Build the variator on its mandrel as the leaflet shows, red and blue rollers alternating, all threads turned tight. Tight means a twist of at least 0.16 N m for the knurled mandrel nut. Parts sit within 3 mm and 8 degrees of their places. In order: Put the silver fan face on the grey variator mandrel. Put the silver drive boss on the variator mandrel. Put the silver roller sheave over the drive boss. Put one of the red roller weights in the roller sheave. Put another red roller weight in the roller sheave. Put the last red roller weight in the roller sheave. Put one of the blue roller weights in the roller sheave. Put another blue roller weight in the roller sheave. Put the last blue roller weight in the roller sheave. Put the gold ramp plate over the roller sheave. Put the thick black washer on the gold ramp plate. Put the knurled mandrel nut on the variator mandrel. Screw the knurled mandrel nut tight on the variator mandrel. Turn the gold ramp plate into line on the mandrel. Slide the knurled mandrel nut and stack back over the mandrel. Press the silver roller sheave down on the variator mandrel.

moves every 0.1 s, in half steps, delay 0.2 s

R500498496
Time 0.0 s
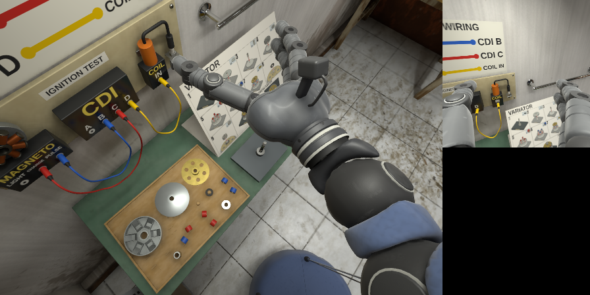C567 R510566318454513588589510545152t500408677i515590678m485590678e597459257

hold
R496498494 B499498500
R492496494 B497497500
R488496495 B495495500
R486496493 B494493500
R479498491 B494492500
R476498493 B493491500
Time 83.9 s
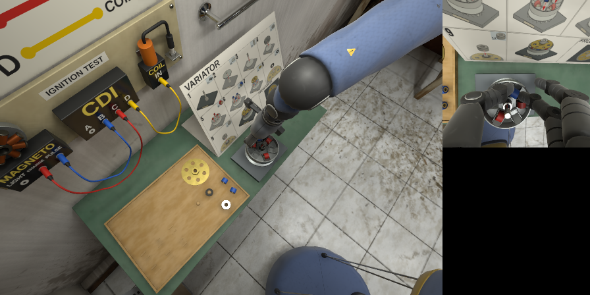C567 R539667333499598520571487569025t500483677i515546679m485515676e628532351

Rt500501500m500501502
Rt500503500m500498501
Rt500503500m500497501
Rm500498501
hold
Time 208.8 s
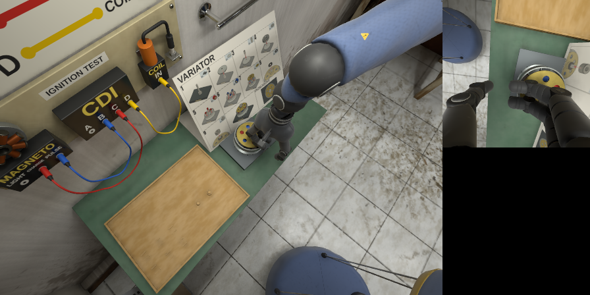C567 R543666323500600500423500563033t500441682i515497654m485496654e638544359

hold
Rt500493498
Rt500497499
Rt500497499
Rt500496500i500499500m500501500
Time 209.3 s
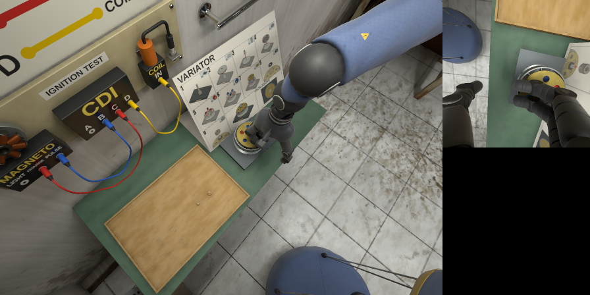C567 R543666323500600500423500563063t500420677i515506660m485505659e638544359

Rt500505503i500495497m500497498
Rt500516505i500492495m500493496
Rt500523505i500490494m500491495
Ri500494496
Rt500510501m500497498
Rt500505500i500499500
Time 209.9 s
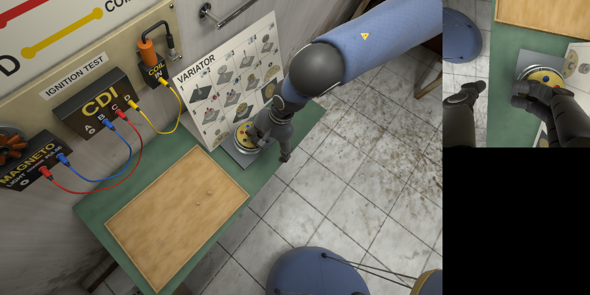C567 R543666323500600500423500563047t500430681i515499656m485499656e638544359

hold
hold
hold
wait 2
Rt500501499
Rt500478495i500510506m500510506
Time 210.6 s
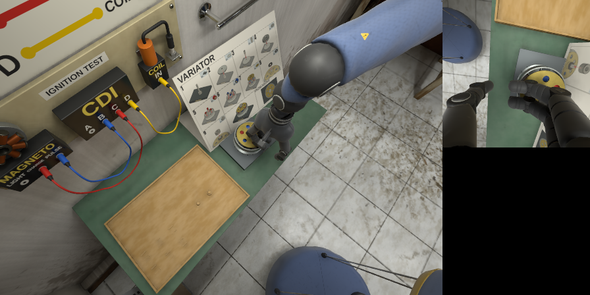C567 R543666323500600500423500563032t500441682i515496654m485496654e638544359

hold
Rt500481496
Rt500492498
Rt500496499
hold
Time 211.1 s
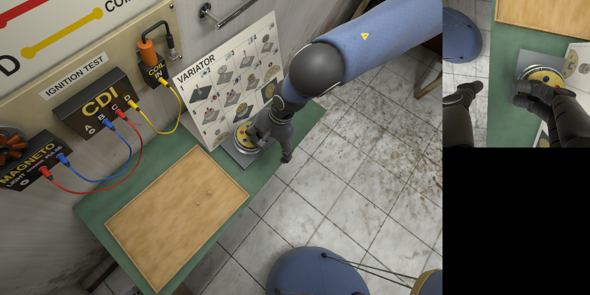C567 R543666323500600500423500563062t500421677i515505660m485505659e638544359

Rt500500502i500498498m500499499
Rt500510504i500494496m500495497
Rt500520505i500490494m500491494
Rt500520504
Rm500495497
Rt500506500i500499499
